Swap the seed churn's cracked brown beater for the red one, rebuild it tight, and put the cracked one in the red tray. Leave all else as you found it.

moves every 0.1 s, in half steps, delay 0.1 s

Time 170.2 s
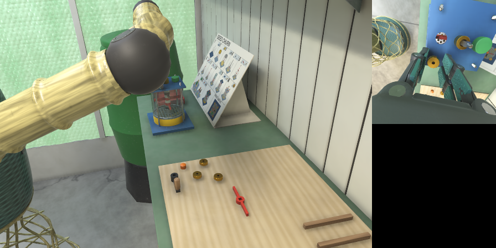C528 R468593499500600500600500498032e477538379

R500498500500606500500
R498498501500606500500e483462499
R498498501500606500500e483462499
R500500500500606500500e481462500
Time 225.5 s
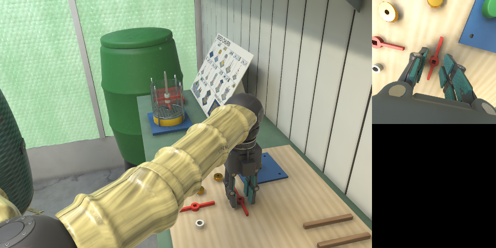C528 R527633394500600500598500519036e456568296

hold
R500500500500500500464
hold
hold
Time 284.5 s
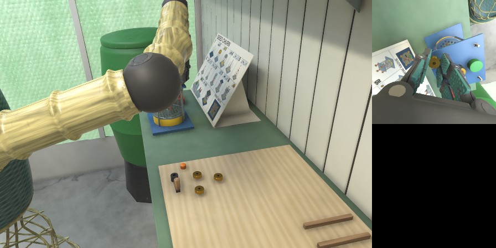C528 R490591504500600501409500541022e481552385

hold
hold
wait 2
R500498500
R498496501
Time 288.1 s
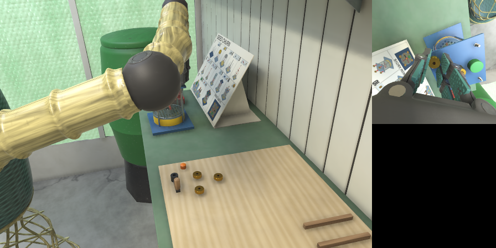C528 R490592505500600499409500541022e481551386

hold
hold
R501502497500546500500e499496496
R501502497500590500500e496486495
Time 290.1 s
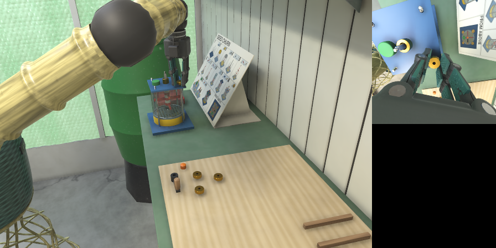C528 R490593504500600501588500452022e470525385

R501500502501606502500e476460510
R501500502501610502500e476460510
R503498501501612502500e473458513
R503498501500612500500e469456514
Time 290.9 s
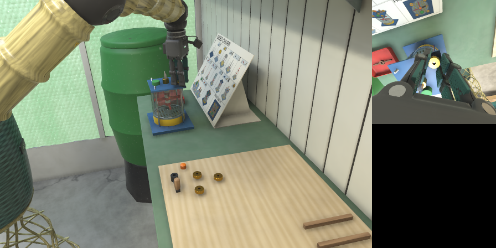C528 R490593504500600500455500411022e459508390

R500498500497602499510e458458526
R500498500497562499500
hold
R501500497500502500500
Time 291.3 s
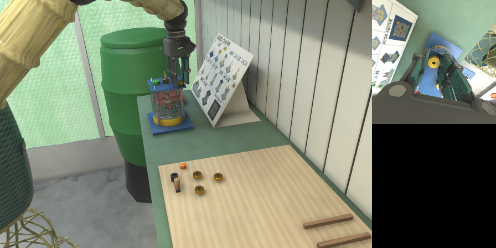C528 R490593504500600500409500459033e452500395

R500500500500490500500
R498500501500448500500
R498500501500408500500e539538477
R502502499500392500500
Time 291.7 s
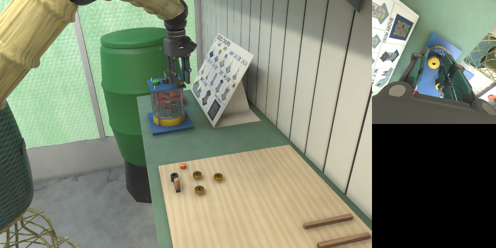C528 R490593504500600500416500446032e453502394

R502502499500388500500e542550475
R498500501500388500500
R498500501500388500500e536548482
R500500500500388500500e535548484
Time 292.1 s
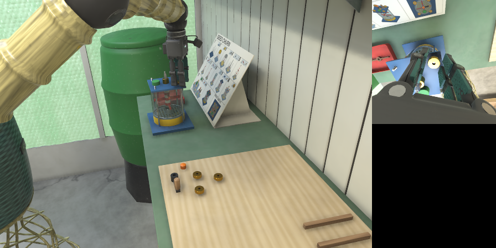C528 R490593504500600500483500401032e462512389

R502502499500388500500e531546486
R500500500500390500500e528544489
R498500501500392500500
R500500500500394500500e523540492
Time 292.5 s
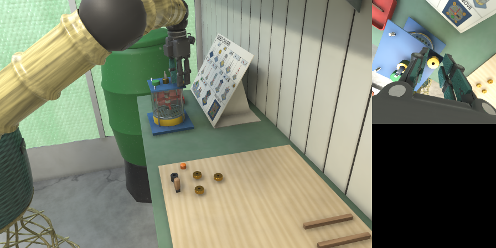C528 R490593504500600500561500421032e469521386

R500500500500394500500
R500502500500394500500e522540495
R498500501500394500500
R499502503500392500500e518540498
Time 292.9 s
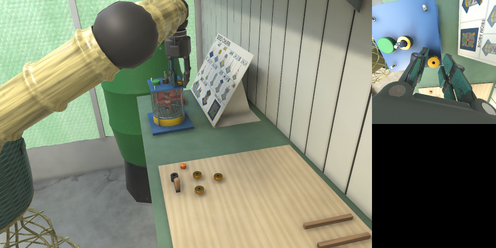C528 R490593504499600500599501488032e473530385

R499500503502392499500
R500502500500394500500e514534498
R499500498499394498500e513532500
R500500500499394498500
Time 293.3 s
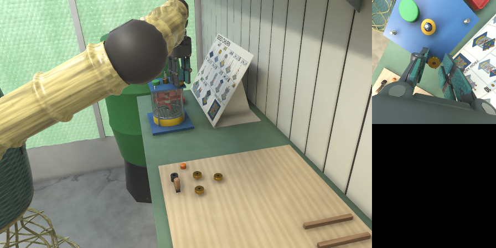C528 R490593504499600500578501563032e476537384

R500500500500394500500e511528501
R498500501500394500500e513534500
R500500500500392500500
R500500500500392500500e509526501
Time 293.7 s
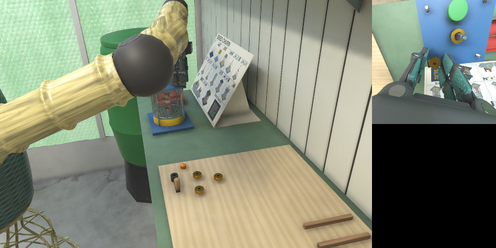C528 R490593504500600500509500600032e479544385

R498500501500394500500e509528503
R500502500500394500500e509528503
R500500500500394500500e507524502
R498500501500406500500
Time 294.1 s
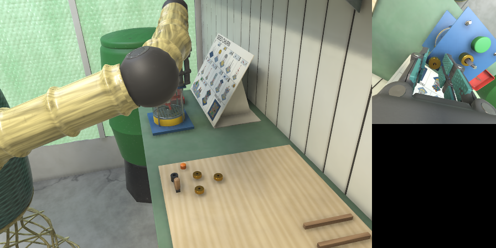C528 R490593504500600499435500576032e481549385

R498498501500446500500
Re503508501
R500500500500498500500
R500502500500500500485
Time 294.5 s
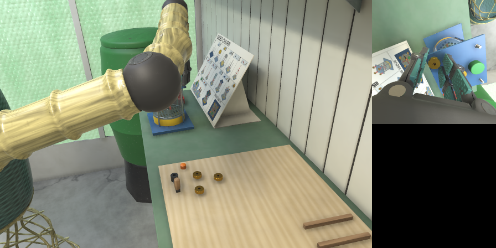C528 R490593504500600500409500541032e481552385

hold
hold
hold
hold
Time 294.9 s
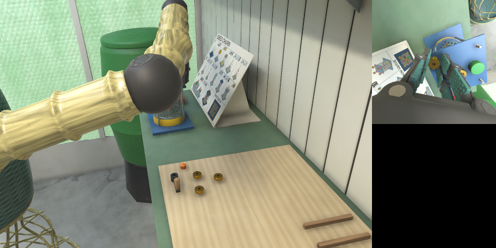C528 R490593504500600500409500541023e482552385

hold
R502500499500544500490
R502500499500590500500e495480497
R502500499500606500500
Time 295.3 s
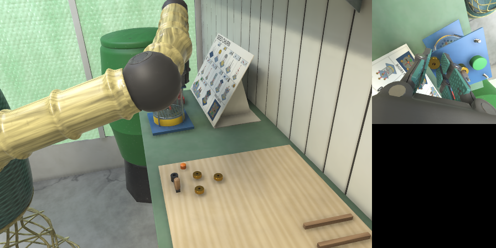C528 R490593504500600500426500567022e481550385

R502500499498608501500e492478496
R502500499498608501500
R502500499500608500500e491474499
R502500499499608498500e491474497
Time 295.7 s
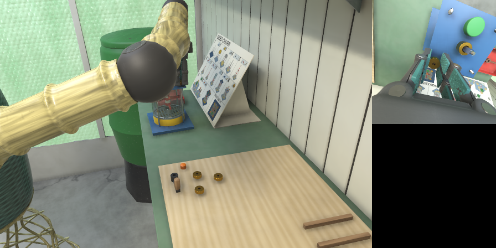C528 R490593504499600500496500600022e479545384

R501500497498608501500e489470499
R501500497500608500500e489468497
R501500497498610501500e489470499
R501500497498610501500e488470502
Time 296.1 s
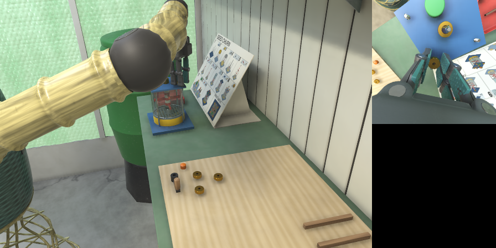C528 R490593504499600500569500572022e477539384

R501500497498608501500
R501498497498608501500e484466503
R501500497498608501500
R501498497498608501500e482464504
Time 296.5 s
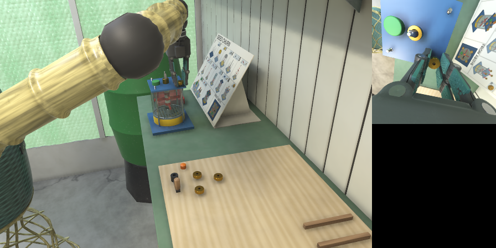C528 R490593504500600501599500511022e475533384

R499498498498608501500e483466506
R499498498498608501500
R499498498499608503500e478460509
R499498498499610503500e478462509
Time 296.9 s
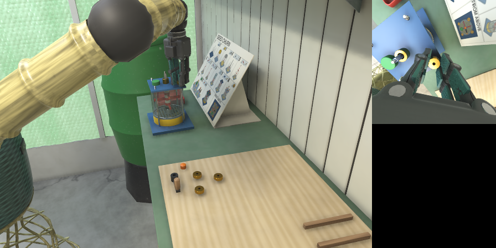C528 R490593504500600501578500437022e471525385

R499498498499612503500e476460510
R499498498500612500500
R500498500500612500500e469454514
R500498500500614500500
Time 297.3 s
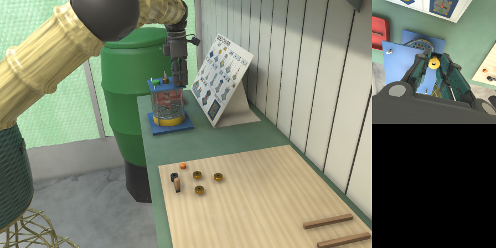C528 R490593504500600501496501400022e464514388

R500498500500614500500e464454518
R500498500500612500500
R500498500500612500500e459454524
R500498500500602500510
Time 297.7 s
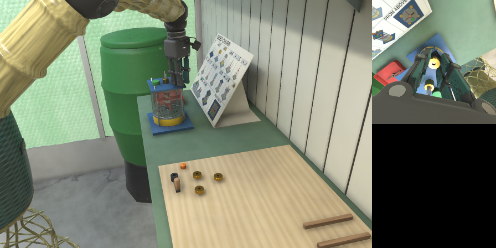C528 R490593504501600500423501436022e456504392

R500498500498562501500
hold
R500500500500502500500
R500500500502490499500e508508493
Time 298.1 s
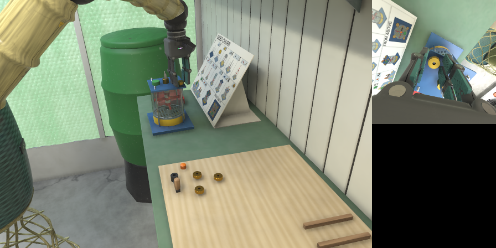C528 R490593504500600500408500460032e452501395

R498498501500448500500
R500500500500408500500e539540477
R500502500500390500500e544550473
R501502497500388500500e542550475
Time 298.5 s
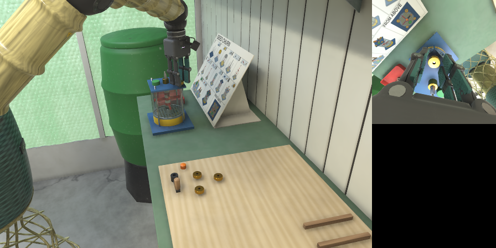C528 R490593504500600500445500417032e459508391

R500500500499388498500e537548479
R498500501500388500500
R498502501500388500500e532546487
R500500500500390500500
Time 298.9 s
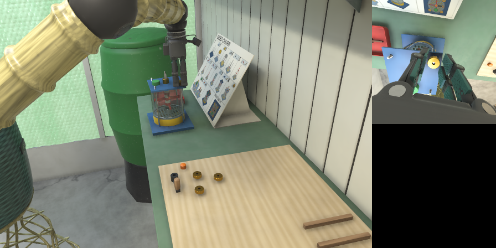C528 R490593504500600500515500401032e464515388

R500500500500392500500e528546491
R499500503500392500500
R500502500500392500500e523542494
R500500500500394500500
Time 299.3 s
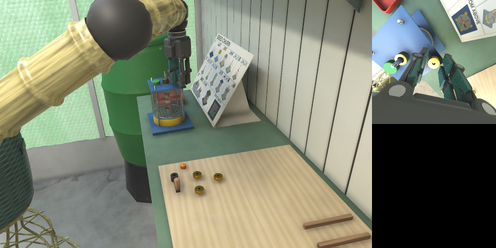C528 R490593504500600500582501443032e470524385

R500500500500394500500e520538496
R498500501499394498500e518538498
R498502501500394500500
R500500500500394500500e515534499
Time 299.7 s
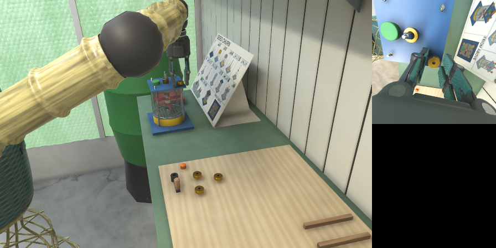C528 R490593504499600500596501528032e475534384

R500498500500392500500
R500502500500392500500e515534499
R500500500500394500500
R500502500500394500500e513534500
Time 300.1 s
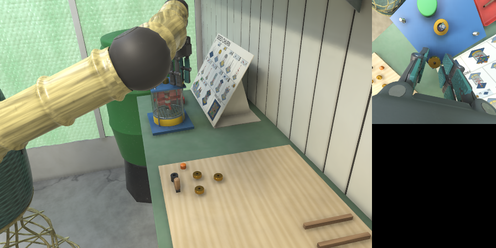C528 R490593504499600500555501583032e477539384

R498500501500394500500
R500502500502394499500e510530499
R500498500502394499500e509526501
R500500500499392498500e509530503
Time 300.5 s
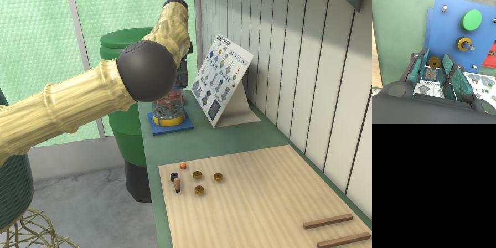C528 R490593504500600500470500595032e480547384

R498500501499392498500
R498502501500394500500e507524502
R500500500500408500500
R500500500500446500500
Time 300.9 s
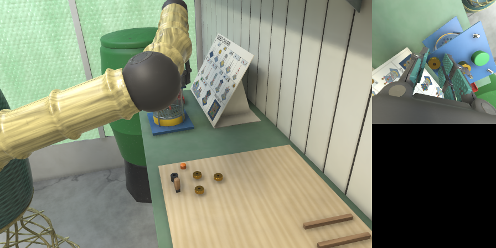C528 R490593504500600500416500555032e481551385

hold
hold
R500500500500500500485
hold
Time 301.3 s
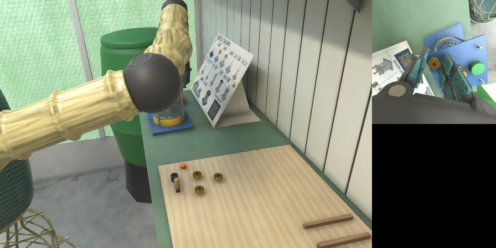C528 R490593504500600500409500541032e482552385

hold
hold
hold
hold
R501498497500546500492e500498500
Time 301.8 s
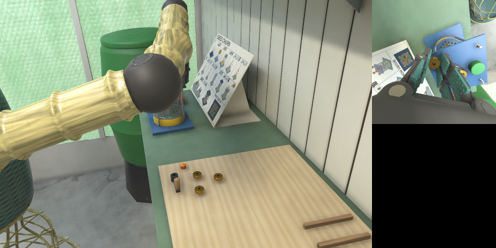C528 R490593504500600500409500541022e482552385

R501500497498590501500
R501498497498606501500e493476498
R501498497500608500500e493478498
R501498497500608500500
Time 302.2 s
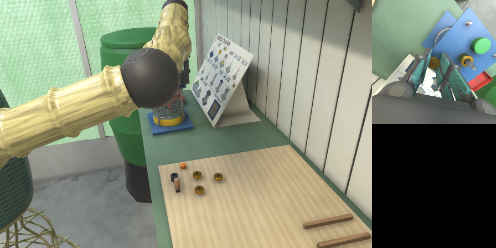C528 R490593504500600500449500586022e481549385

R501498497498608501500e491472499
R501498497498608501500e491474499
R501498497498608501500e491474499
R501498497498610501500
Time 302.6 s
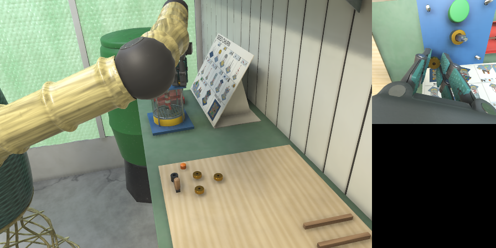C528 R490593504499600500525500597022e479544384

R501498497498610501500e487468500
R501498497498608501500
R501498497498608501500e486468502
R499498498498610501500e486468502
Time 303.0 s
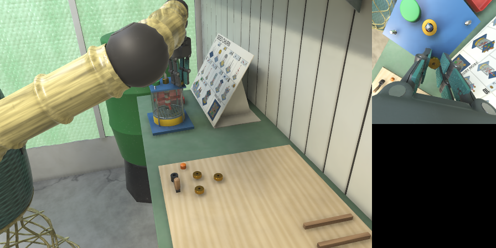C528 R490593504499600501592500540022e476536384

R499498498498610501500e484464503
R499498498498608501500e483464506
R500498500498608501500
R500498500499608503500e481462506
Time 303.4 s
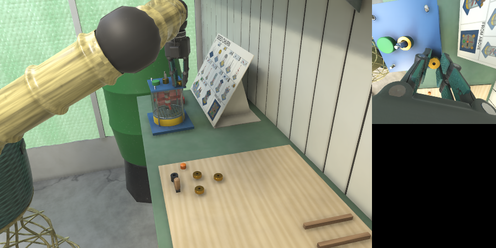C528 R490593504500600501596500472022e473530384

R500498500499608503500e481464506
R500498500499608503500e477462508
R500498500500608500500e475460508
R500498500500608500500
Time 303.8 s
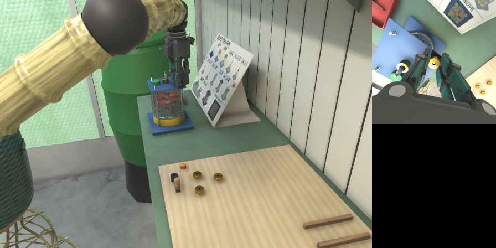C528 R490593504500600501547501412022e469522386

R500498500500610500500e470454512
R500498500500612500500
R500498500500612500500e466456518
R500498500500612500500
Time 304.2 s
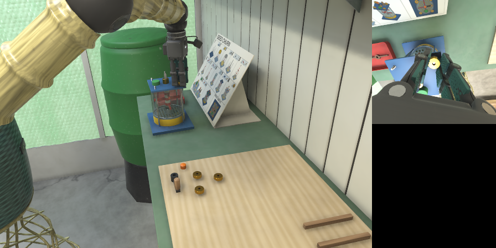C528 R490593504500600501467501406022e463513389

R500498500500612500500e461454523
R500498500498604501510
R500498500498566501500e476474516
hold
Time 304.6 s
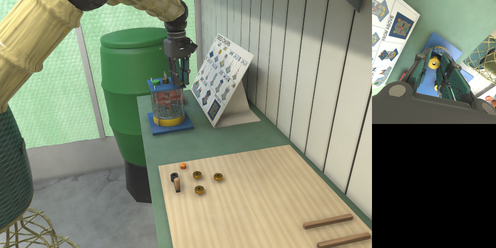C528 R490593504500600500410500456028e455503393

R500500500500504500500
R500500500500492500500
R498500501500452500500
R498500501499412498500e533536479
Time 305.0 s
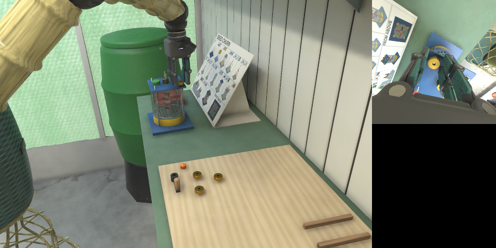C528 R490593504500600500411500454032e454502394

R502502499500392500500
R502500499500388500500e541548476
R498498501500388500500
R498500501500388500500e534548482
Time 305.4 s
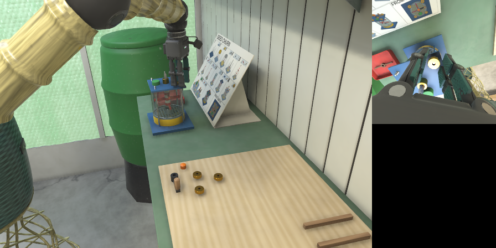C528 R490593504500600500471500404032e461511389

R500502500500388500500
R502502499500388500500e529548486
R500498500500390500500
R498500501500392500500e525542492
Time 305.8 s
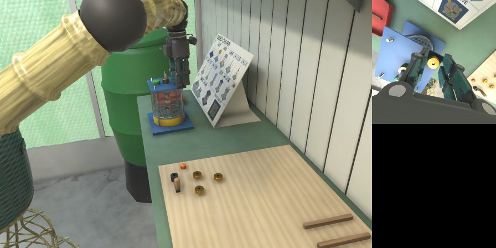C528 R490593504500600501551501414032e468521386

R498500501500394500500e525542494
R500502500500394500500
R500500500500394500500e518536496
R498500501500394500500e518540498
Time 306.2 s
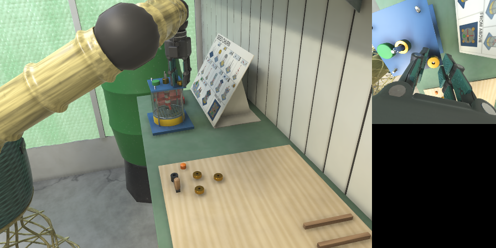C528 R490593504499600500599501487032e474531384

R498500501500394500500
R500502500500392500500e515534499
R500500500499392498500
R500502500502394499500e513532500
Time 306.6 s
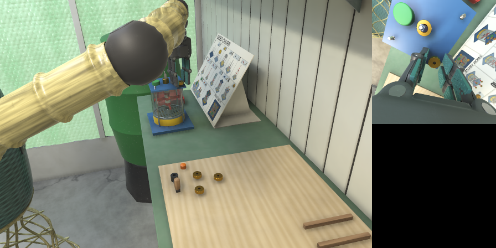C528 R490593504499600500584501554032e476537384

R498500501500394500500e513534500
R500500500500394500500
R501500502500394500500e509528503
R498500501500394500500e511530501
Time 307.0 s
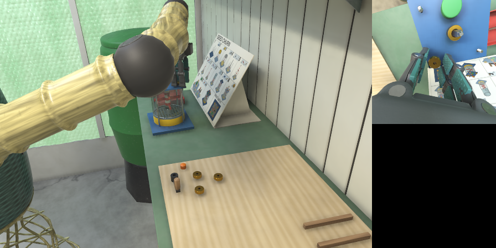C528 R490593504499600500521501598032e479543384

R500500500500394500500e509528501
R500500500502392499500e509526501
R498500501500392500500e507524502
R500500500499394498500e507522502
